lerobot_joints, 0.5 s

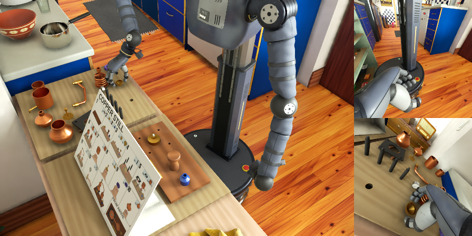R joints 29 84 -91 126 -9 -54 112, 313 -376 837, 0 0 -100, 95 -32 0, 46, tips 15 17 124, 24 77 125, 7 79 125, -10 40 66, -21 39 59. L joints 9 26 -38 27 70 -81 -119, 113 366 584, -58 21 -79, 33 94 1, 37, tips 15 -21 124, 21 -72 126, 4 -73 125, -13 -73 121, -28 -75 109. Torso joints 796. Base. Camera 1017 637 1758, -53 -48 -70, -67 74 0
{"right_j1.pos": 28.8, "right_j2.pos": 83.6, "right_j3.pos": -91.0, "right_j4.pos": 125.9, "right_j5.pos": -9.5, "right_j6.pos": -53.8, "right_j7.pos": 112.2, "right_grip.pos": 48, "right_thumb_x.pos": 14.9, "right_thumb_y.pos": 17.0, "right_thumb_z.pos": 124.0, "right_index_x.pos": 23.8, "right_index_y.pos": 77.4, "right_index_z.pos": 125.0, "right_middle_x.pos": 6.5, "right_middle_y.pos": 78.6, "right_middle_z.pos": 125.1, "right_ring_x.pos": -9.8, "right_ring_y.pos": 40.0, "right_ring_z.pos": 66.0, "right_little_x.pos": -21.5, "right_little_y.pos": 39.3, "right_little_z.pos": 59.4, "left_j1.pos": 8.9, "left_j2.pos": 26.3, "left_j3.pos": -38.2, "left_j4.pos": 26.6, "left_j5.pos": 70.1, "left_j6.pos": -80.6, "left_j7.pos": -119.5, "left_grip.pos": 39, "left_thumb_x.pos": 15.3, "left_thumb_y.pos": -20.6, "left_thumb_z.pos": 124.5, "left_index_x.pos": 21.1, "left_index_y.pos": -72.4, "left_index_z.pos": 125.5, "left_middle_x.pos": 4.0, "left_middle_y.pos": -72.8, "left_middle_z.pos": 125.2, "left_ring_x.pos": -12.5, "left_ring_y.pos": -73.2, "left_ring_z.pos": 121.3, "left_little_x.pos": -27.8, "left_little_y.pos": -75.0, "left_little_z.pos": 109.3, "t1.pos": 796.1, "forward.pos": 0.0, "left.pos": 0.0, "turn_left.pos": 0.0}

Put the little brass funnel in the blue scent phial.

{"right_j1.pos": 28.7, "right_j2.pos": 83.6, "right_j3.pos": -91.0, "right_j4.pos": 125.9, "right_j5.pos": -9.5, "right_j6.pos": -53.9, "right_j7.pos": 112.2, "right_grip.pos": 38, "right_thumb_x.pos": 14.9, "right_thumb_y.pos": 21.6, "right_thumb_z.pos": 124.3, "right_index_x.pos": 23.8, "right_index_y.pos": 71.2, "right_index_z.pos": 125.6, "right_middle_x.pos": 6.3, "right_middle_y.pos": 72.4, "right_middle_z.pos": 125.0, "right_ring_x.pos": -9.9, "right_ring_y.pos": 40.0, "right_ring_z.pos": 65.9, "right_little_x.pos": -21.2, "right_little_y.pos": 38.9, "right_little_z.pos": 59.1, "left_j1.pos": 8.9, "left_j2.pos": 26.3, "left_j3.pos": -38.2, "left_j4.pos": 26.6, "left_j5.pos": 70.1, "left_j6.pos": -80.6, "left_j7.pos": -119.5, "left_grip.pos": 39, "left_thumb_x.pos": 15.4, "left_thumb_y.pos": -20.5, "left_thumb_z.pos": 124.3, "left_index_x.pos": 21.0, "left_index_y.pos": -72.8, "left_index_z.pos": 125.2, "left_middle_x.pos": 4.1, "left_middle_y.pos": -73.0, "left_middle_z.pos": 125.3, "left_ring_x.pos": -12.5, "left_ring_y.pos": -73.2, "left_ring_z.pos": 121.3, "left_little_x.pos": -27.8, "left_little_y.pos": -75.1, "left_little_z.pos": 109.3, "t1.pos": 796.1, "forward.pos": 0.0, "left.pos": 0.0, "turn_left.pos": 0.0}
